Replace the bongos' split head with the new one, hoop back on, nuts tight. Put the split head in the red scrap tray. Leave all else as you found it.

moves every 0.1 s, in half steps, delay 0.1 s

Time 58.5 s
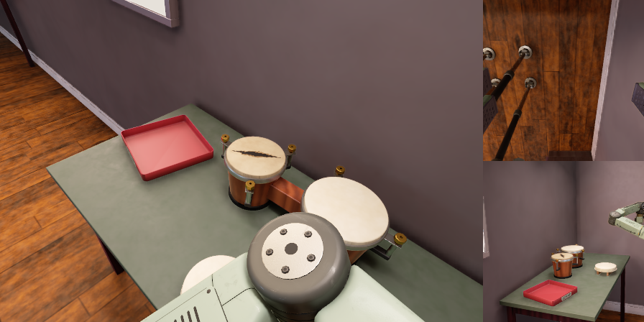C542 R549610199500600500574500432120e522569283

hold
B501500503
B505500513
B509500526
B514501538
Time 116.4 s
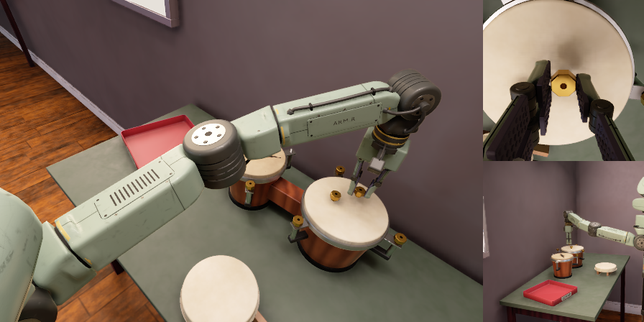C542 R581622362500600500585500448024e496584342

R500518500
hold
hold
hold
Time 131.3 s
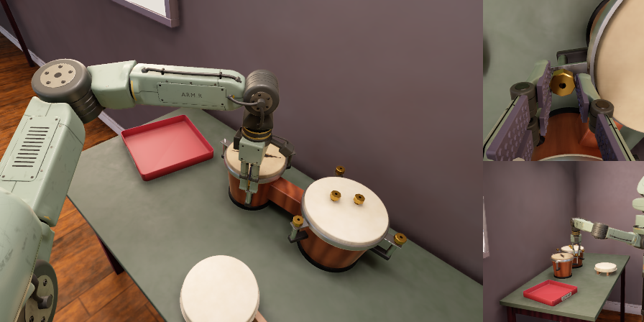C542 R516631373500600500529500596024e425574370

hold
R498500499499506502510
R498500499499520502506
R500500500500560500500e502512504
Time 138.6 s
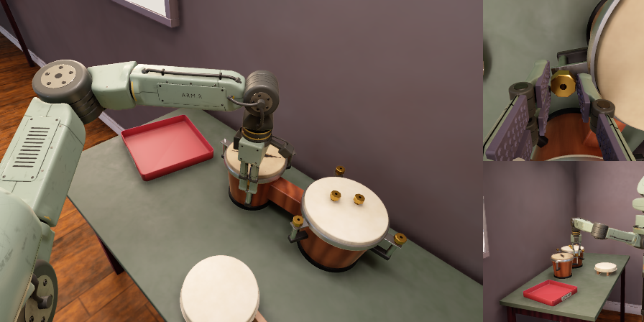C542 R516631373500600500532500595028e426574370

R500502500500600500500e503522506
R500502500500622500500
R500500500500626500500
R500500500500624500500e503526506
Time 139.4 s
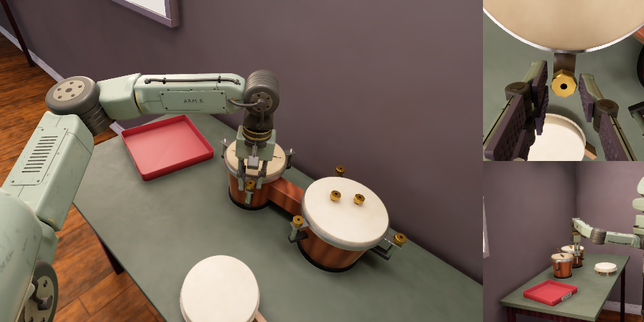C542 R516631373500600500597500478030e427584372

R500500500500512500500
R500500500500448500500e499484497
R500500500500400500500
R500500500500380500500e494474494
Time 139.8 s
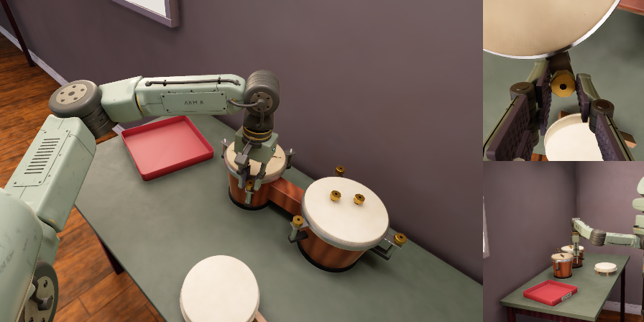C542 R516631373500600500593500463024e427584372

R500500500500378500494
R500500500499376502500e497472494
R500500500499374502500
R500500500502372501500e501468491
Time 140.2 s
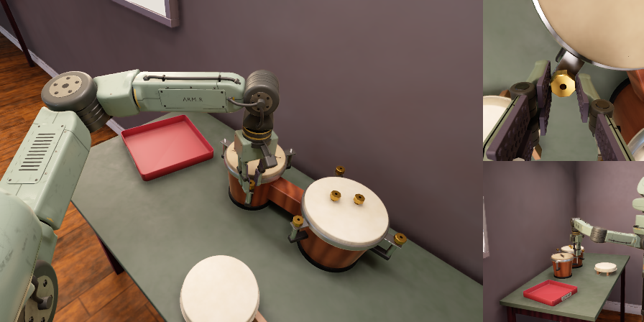C542 R516631373500600500588500547024e426579371

R500500500502382501500
R500500500499424502500
hold
R500500500500496500500
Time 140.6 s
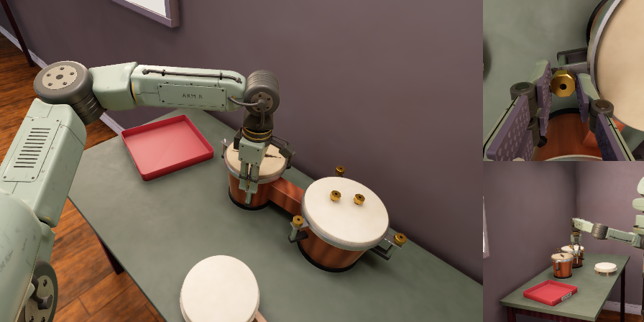C542 R516631373500600500530500595023e426575370

hold
hold
R500500500500506500510
R500500500500518500506e500498500
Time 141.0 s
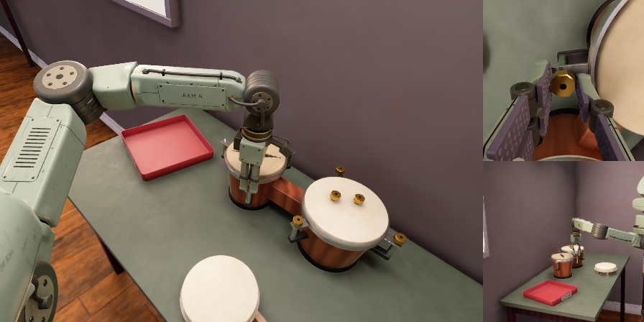C542 R516631373500600500529500596024e426574370

R500500500500558500500
R500500500500598500500e501520505
R500500500500620500500
R500498500500626500500e503526506
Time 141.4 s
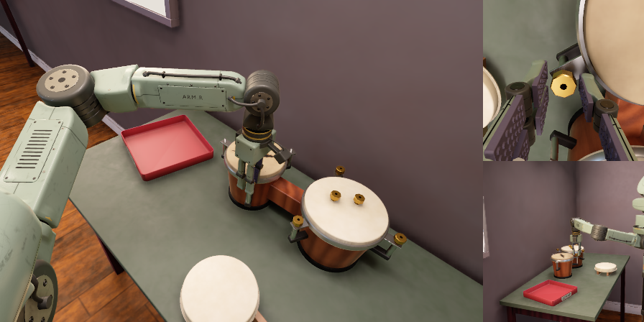C542 R516631373500600500570500571030e426577371

R500500500500626500500
R500500500500622500500e503524506
R500500500500626500500
R500500500500616500490e502518504
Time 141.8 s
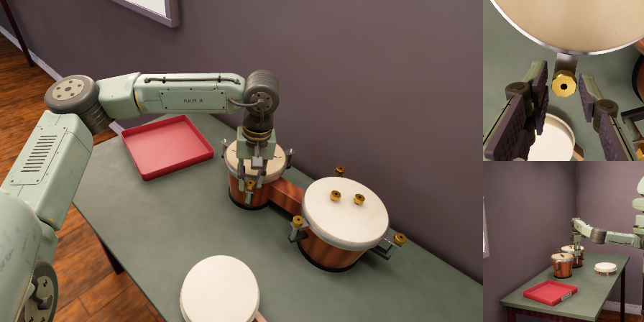C542 R516630373500600500599500488030e426582372

R500502500500568500500
R500500500500510500500
R499498502500448500500
R499498502500400500500e498480496
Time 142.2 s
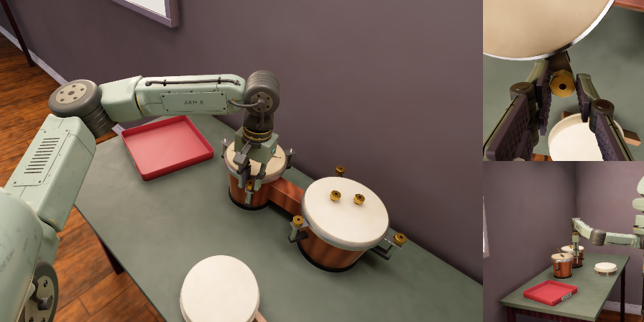C542 R516631373500600500589500455024e427585373

R499498502499376502494
R498498499499374502500e497470494
R498498499500374500500
R498498499502374501500e498468492
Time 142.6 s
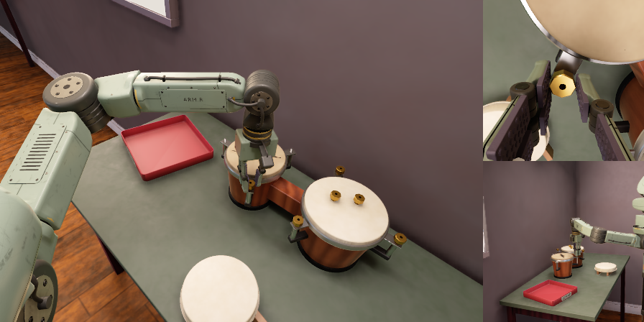C542 R516631373500600500593500538024e426581372

R498498499499376502500
R500498500499384502510e499468490
R500498500499434502506
R501498498500490500500
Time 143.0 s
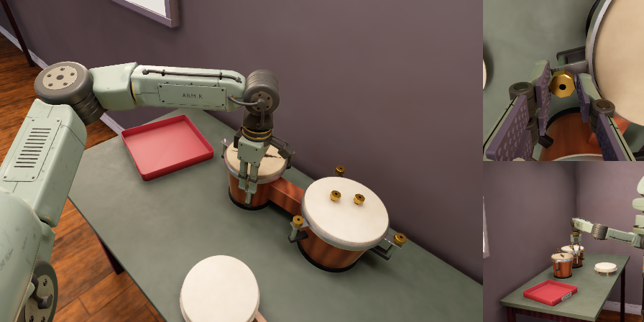C542 R516631373500600500534500594028e426575370

R500500500500552500500
R500500500500598500500e500524507
R500500500500622500500
R500500500500624500500e503524506
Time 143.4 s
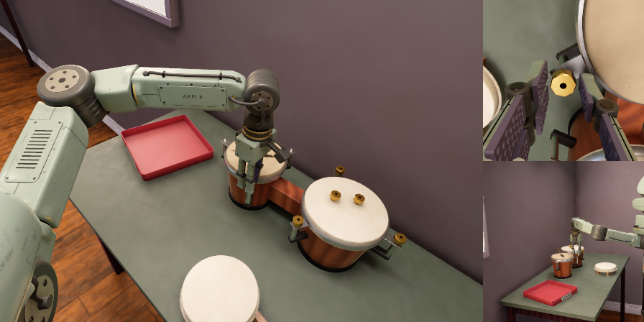C542 R516630373500600500571500571030e426577371

R500502500500626500500
R500500500500624500500e501524505
R500502500500622500500
R500500500500616500490e502518504
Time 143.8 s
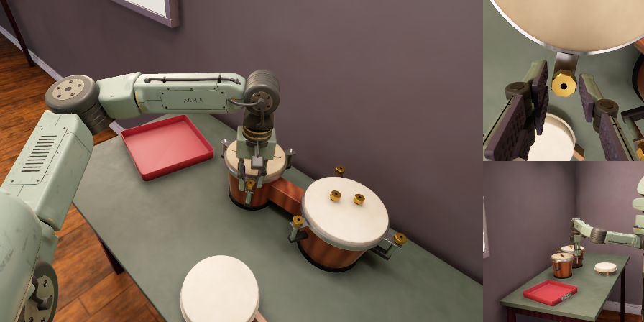C542 R516630373500600500599500488030e427582372

R500500500500568500500
R500498500500512500500
R499498502500448500500
R499498502500402500500e498480496
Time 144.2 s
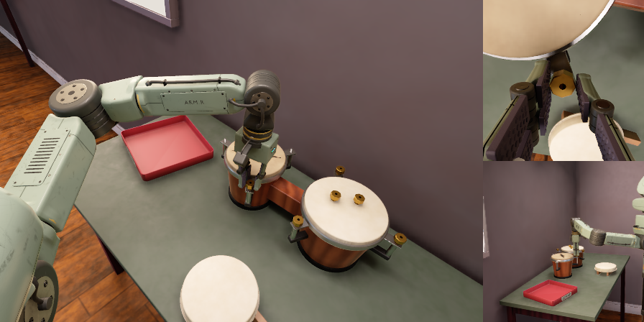C542 R516631373500600500589500455024e427585373

R497496501500378500494
R498496499500374500500e497472494
R498496499499376502500
R498494499499372502500e496466491
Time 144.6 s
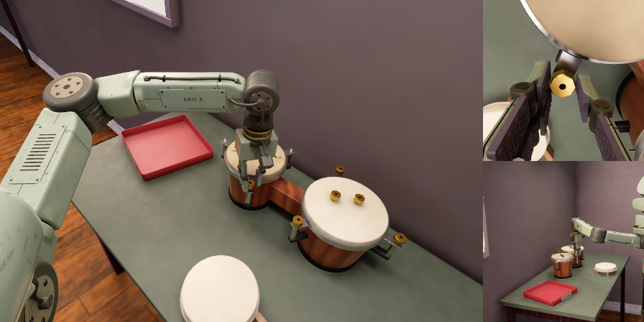C542 R516631373500600500593500538024e426581372

R498494499500374500500
R498494499499382502500
R500494500499424502500
Re503484495
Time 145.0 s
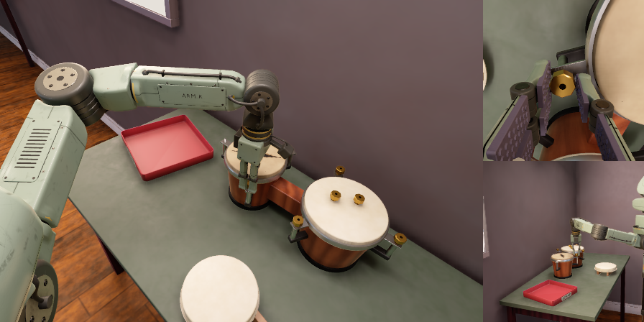C542 R516631373500600500533500594024e426575370

R501496498500496500500
R500500500
R500498500
R500486500
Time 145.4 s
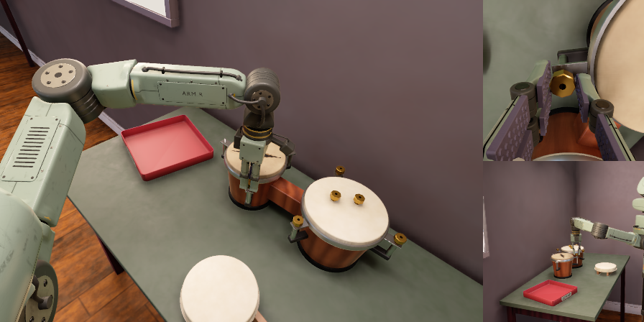C542 R516630373500600500528500596024e426573370

R501472498500502500500
R506462497500512500500
R516460493500528500500
R533470487500560500500
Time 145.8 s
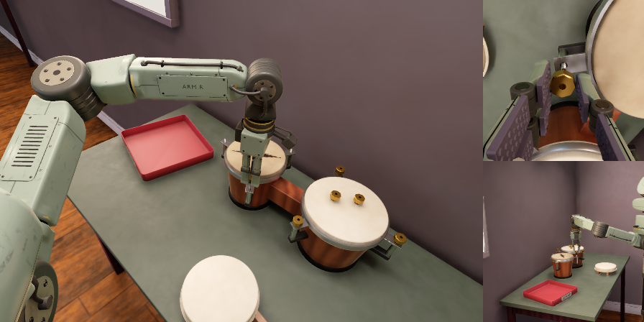C542 R517624372500600499534500594024e426572369

R552476481500590500500e556508502
R561484478502606501500e566512501
R563488474500612500500e567514499
R563492474501612498500e568518498
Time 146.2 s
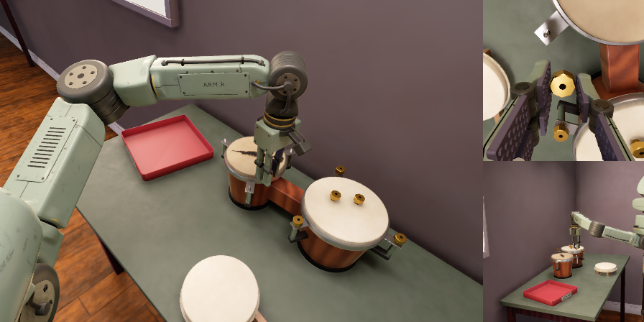C542 R527619368499600500583501555024e437573369

R562494476501614498500e566516494
R563496474500614500500e566516489
R562496476500610500500e565514487
R563496474501614498500e566514485
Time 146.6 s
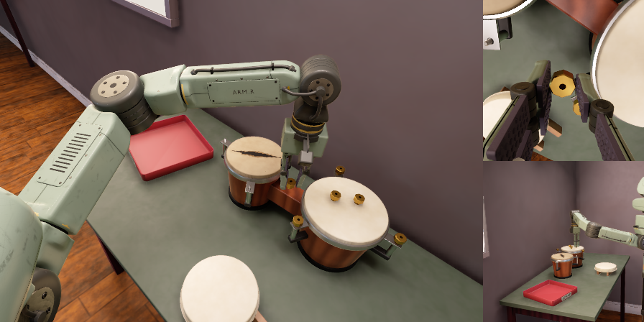C542 R540618363499600500597501478024e451576368

R562498476501614498500e561512482
R563500474500614500500e561512478
R561502475500610500500e561508475
R562504476500614500500e563510471
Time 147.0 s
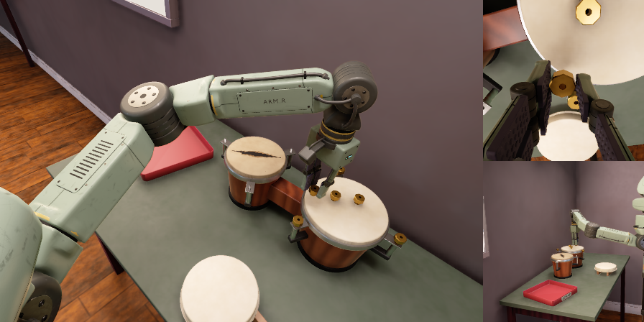C542 R553618358499600500551500414024e465579364

R562506476499612497500e561510470
R563508474499614497500e560512468
R560512477501608498500e557508466
R548520481501588498500e544508472
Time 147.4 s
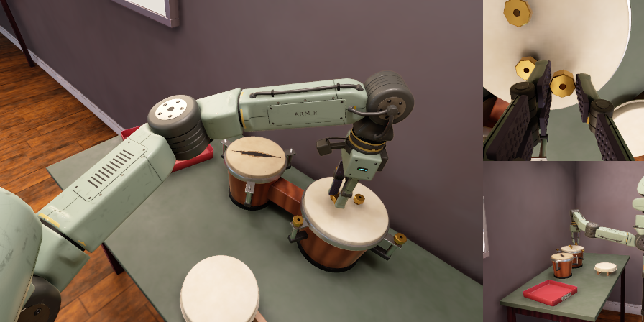C542 R566619352499600499473499404024e478581357

R536526486501564498500
R517530494501534498500
R504528498500512500500
R500518500
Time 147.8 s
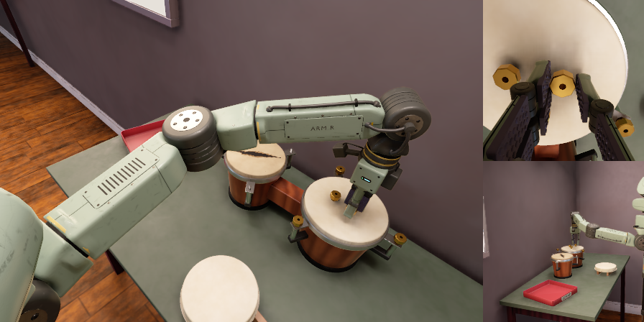C542 R573625350500600500438500422024e485584353

R500506500
hold
hold
R500500500500500500510
hold
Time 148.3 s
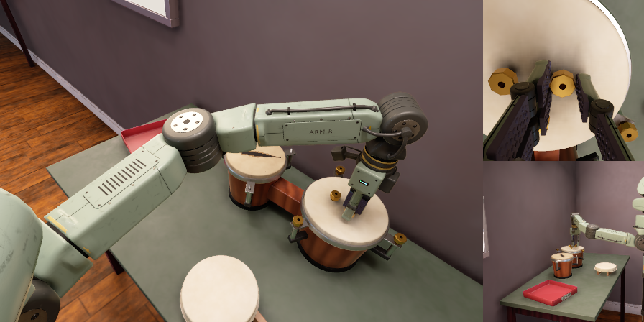C542 R573626350500600500438500422024e485585353

hold
hold
R497490501
R496474502501498498500
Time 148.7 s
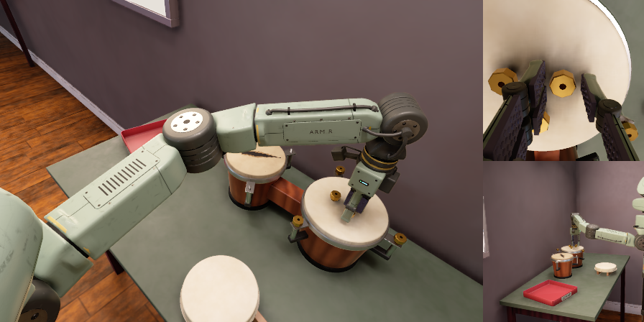C542 R573626350500600500438500422034e485585353

R482466511504492498479
R460472525507482495500
R434480543511472493500e422484547
R411486555515464490500e399484555
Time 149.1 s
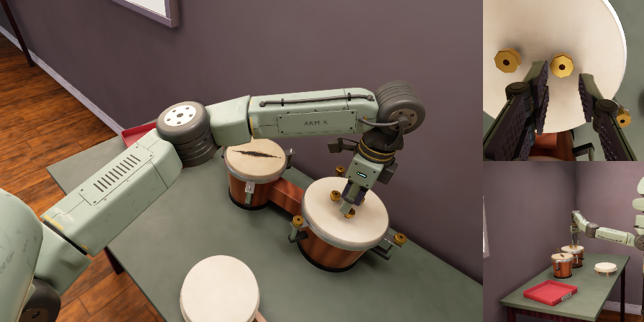C542 R569621352502600503443503418026e480583356

R395490562519462490500e387484553
R389494565524464491500e383486543
R387496564527468493500e382486534
R385500563529472494500e385488524
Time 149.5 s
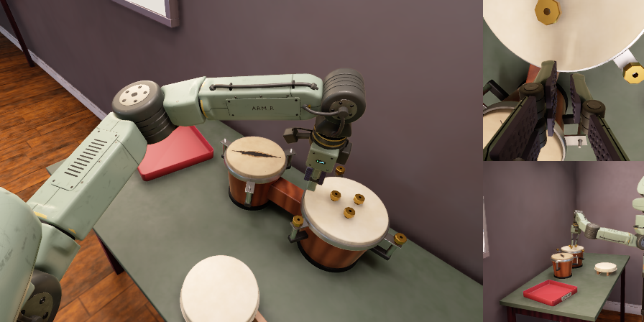C542 R548618365507598518467519408013e457579367

R386502562532478493500e384484514
R387506560536484493500e381486506
R387510557541492493500e376492498
R385516556545502494500e365498490
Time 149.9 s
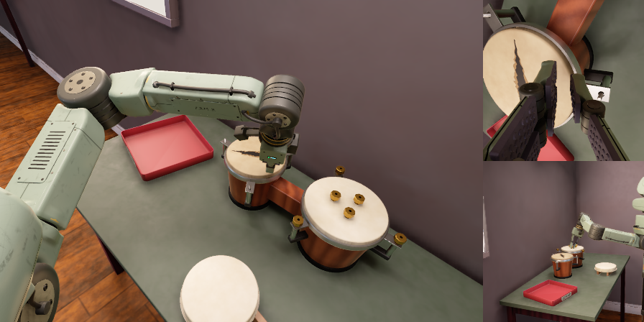C542 R524619378508590542484543411013e432577371

R392520548546514492500e355508479
R401524540548528488500e341522464
R418526527547540486500
R436528514544548484500
